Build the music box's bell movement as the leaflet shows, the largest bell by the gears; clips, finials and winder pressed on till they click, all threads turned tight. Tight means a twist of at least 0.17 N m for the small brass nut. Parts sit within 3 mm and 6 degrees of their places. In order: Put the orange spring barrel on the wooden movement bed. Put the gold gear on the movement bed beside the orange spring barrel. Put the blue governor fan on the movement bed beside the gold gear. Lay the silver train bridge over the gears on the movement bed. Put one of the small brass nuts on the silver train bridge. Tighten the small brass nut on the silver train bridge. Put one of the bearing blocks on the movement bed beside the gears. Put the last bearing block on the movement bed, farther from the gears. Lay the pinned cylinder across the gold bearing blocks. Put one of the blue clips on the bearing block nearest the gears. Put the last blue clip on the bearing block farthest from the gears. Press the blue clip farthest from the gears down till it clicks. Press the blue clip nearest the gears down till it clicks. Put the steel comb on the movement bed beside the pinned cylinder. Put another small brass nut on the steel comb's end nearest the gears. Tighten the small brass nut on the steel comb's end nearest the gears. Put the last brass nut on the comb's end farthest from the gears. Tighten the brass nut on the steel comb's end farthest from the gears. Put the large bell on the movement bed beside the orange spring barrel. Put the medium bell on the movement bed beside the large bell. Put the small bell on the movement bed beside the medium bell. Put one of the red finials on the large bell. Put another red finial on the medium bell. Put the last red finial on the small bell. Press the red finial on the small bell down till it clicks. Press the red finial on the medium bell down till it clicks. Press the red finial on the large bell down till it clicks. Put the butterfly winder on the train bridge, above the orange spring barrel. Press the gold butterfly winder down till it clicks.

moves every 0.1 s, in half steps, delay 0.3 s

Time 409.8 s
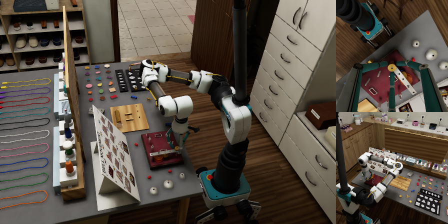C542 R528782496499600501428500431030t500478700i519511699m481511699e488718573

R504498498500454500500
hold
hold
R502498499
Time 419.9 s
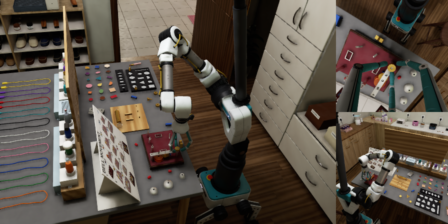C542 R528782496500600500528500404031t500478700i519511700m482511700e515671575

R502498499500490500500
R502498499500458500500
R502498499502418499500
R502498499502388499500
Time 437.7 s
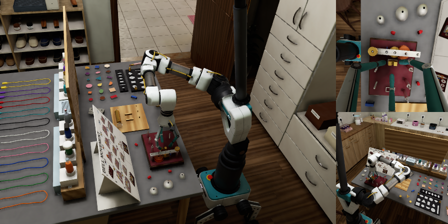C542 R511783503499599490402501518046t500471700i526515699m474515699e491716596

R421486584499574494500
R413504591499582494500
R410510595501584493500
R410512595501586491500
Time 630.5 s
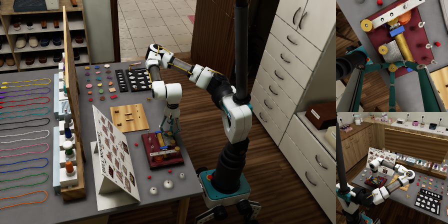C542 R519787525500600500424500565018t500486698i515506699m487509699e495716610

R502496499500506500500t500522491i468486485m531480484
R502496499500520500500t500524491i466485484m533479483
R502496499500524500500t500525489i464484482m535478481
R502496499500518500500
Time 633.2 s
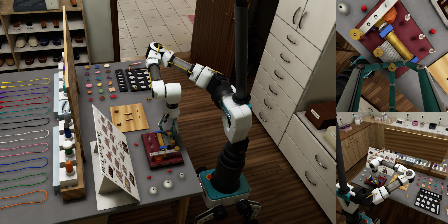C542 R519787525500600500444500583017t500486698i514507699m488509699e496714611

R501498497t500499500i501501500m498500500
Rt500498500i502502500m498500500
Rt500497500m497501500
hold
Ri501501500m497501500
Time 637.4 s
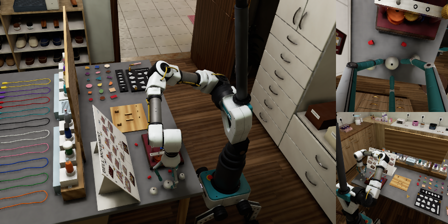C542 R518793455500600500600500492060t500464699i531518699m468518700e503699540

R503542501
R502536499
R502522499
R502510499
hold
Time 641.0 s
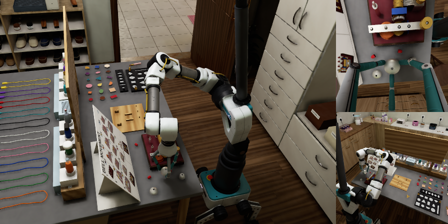C542 R514785463500600500595500467046t500471699i525515700m475514699e502691552

R458496594502586499500
R457508592503586501500
R459516587502580499500
R470524567500562500500
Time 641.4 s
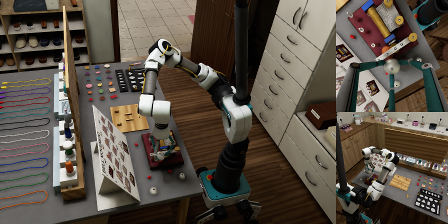C542 R505777482500600499561499421045t500471699i526515699m475514699e503684569

R482528545500540500500
R493522520501520502500
R498512505503508501500
R502502499
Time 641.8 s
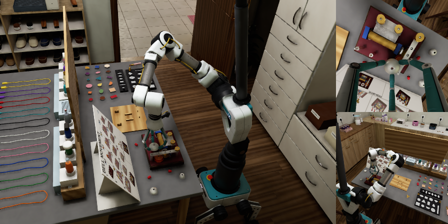C542 R498779496500600500522500402045t500471699i526514699m475515699e505681583

hold
hold
R502500499
R502504499501500502500i491496498m507494498
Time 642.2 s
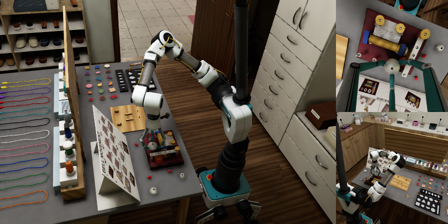C542 R496782500500600500509500400045t500471699i526514699m475515699e505682584

R502508499
R502512499
R502512499
R502512499
R504512498
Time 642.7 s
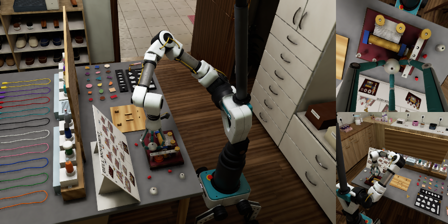C542 R496783500500600500509500400045t500471699i525515699m475514699e505682584

R504512498i493494498m508495498
R504510498
hold
R502498499
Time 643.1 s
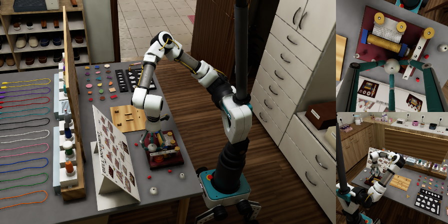C542 R496785500499600501509501400045t500471699i525515699m475514699e504683583

hold
hold
hold
hold
hold
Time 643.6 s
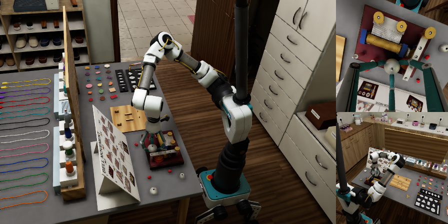C542 R496787500499600501509501400045t500471699i526514699m475514699e504683583

Ri493496498m507496498
Rt500503499i497498499m503498499
Rt500499500i501500500m499500500
Ri501500500m499500500
Rt500498500i501501500m498501500
Rt500498500i502501500m498501500
Rt500496500i503502500m497502500
Rm497502500
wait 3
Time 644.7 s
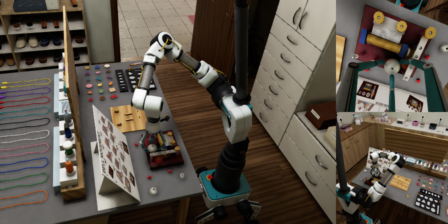C542 R496787500499600501509501400054t500466699i529517699m472516699e504683583

R503488497
R503476497i500500501
R502468499
R502466499
R502474499
hold
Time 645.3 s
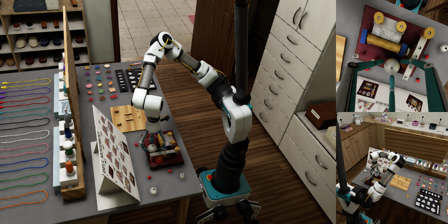C542 R496785500499600500509501400057t500465699i530517699m470517699e504682583

hold
hold
R502480495500498500500t500501500i498499500m501500500
R504464483500496500500t500502500i496498499m503498500
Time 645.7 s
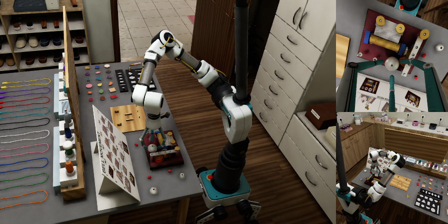C542 R496781500499600500509500400056t500465699i530517700m470517699e506681584

R507460449500486500500t500507499i491495498m509495498
R511470413500476500500t500501500i498499500m501499500
R512484384500468500500t500500501i502501500
R513496373500466500500t500498501i504502501
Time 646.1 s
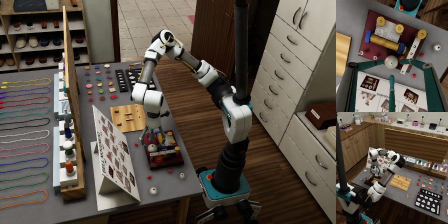C542 R496777498500600500510500401052t500467699i528516699m472516699e506680584

R515510372500464500500
R514526374500466500500
R511544378498466501500
R512558384498468501500
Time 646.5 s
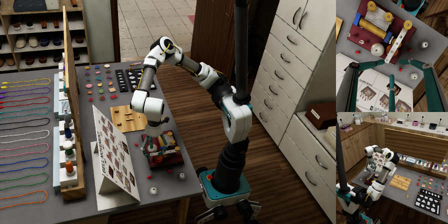C542 R498775479500600501528501404051t500468700i527516699m472516699e505682568

R511564393498470501500
R510564402498472501500
R510552422498478501500
R508540442498484501500
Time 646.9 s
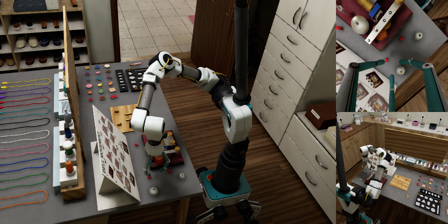C542 R499783459500600501547501412051t500468700i528516699m472516699e504690548

R506520467
R503508486
hold
hold
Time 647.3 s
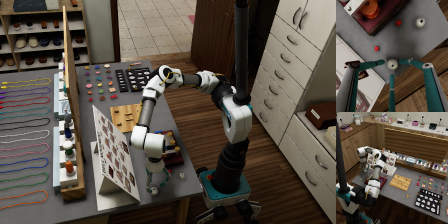C542 R501792445501600501558500418051t500468700i528516699m472516699e506700533

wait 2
R503516501499500503500
R503532503
R503540503
R503536501
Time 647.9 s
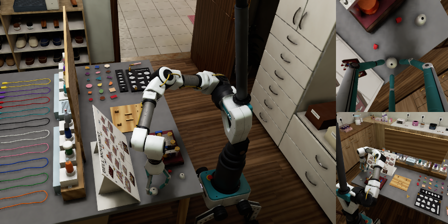C542 R501793444500600500558500419051t500468700i528516699m472516699e506701532

R503524501
hold
hold
hold
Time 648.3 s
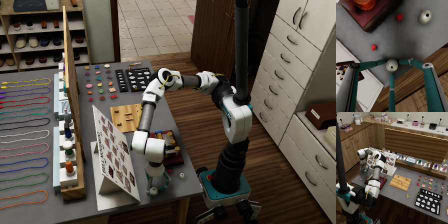C542 R501799445499600500558500419051t500468700i528516699m472516699e505703532

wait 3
R502500499i500501500
hold
hold
Rt500506500i496498500m504498500
hold
Rt500506500m504498500
Rt500506500i496498500m504498500
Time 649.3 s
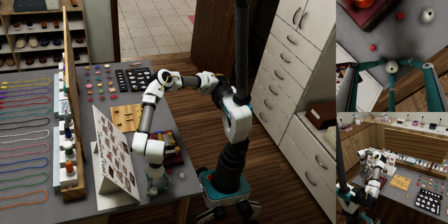C542 R501800445499600500558500419051t500468700i528516699m472516699e505704532

Rt500506500i496498500m504498500
Rt500506499i496498500m504498500
Rt500502499i499499500m501499500
Rt500506498i494496498m507495498
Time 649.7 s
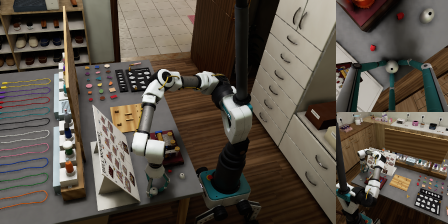C542 R501800445499600500558500419040t500475700i523514699m477513699e505704531

Rt500508498i491495497m509494497
hold
hold
Ri492495498
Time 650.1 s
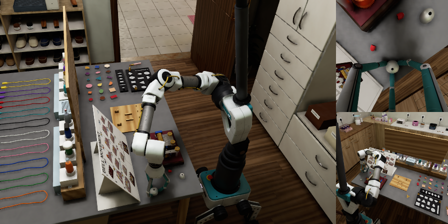C542 R501800445499600500558500419037t500477699i522513699m478513700e505704532

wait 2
R502494499
R502488499
R503476501
R501466508
R499454533
R494444561
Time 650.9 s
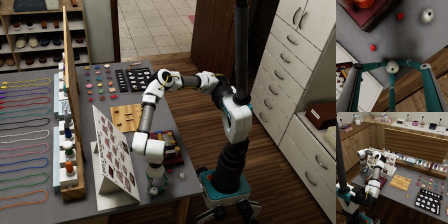C542 R501799445499600500558500419035t500478699i521513699m478513699e505703532

R490434589
R490430604
R491430611
R490434613
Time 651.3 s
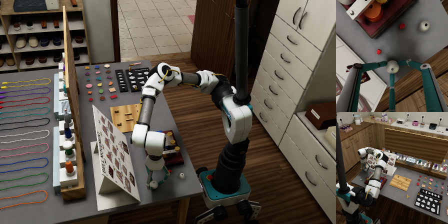C542 R500792452499600500558500419035t500478699i521513699m478513699e504699537

R488442616
R489452618
R489464622
R488474625e505488619
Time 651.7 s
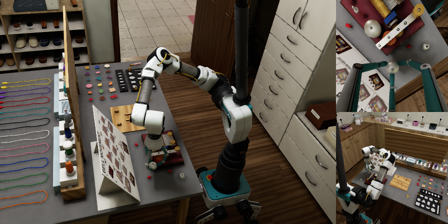C542 R498780471499600499558500419035t500478699i521513699m478513699e502690557

R487484627502502499500
R488494625
R490512615
R491526597
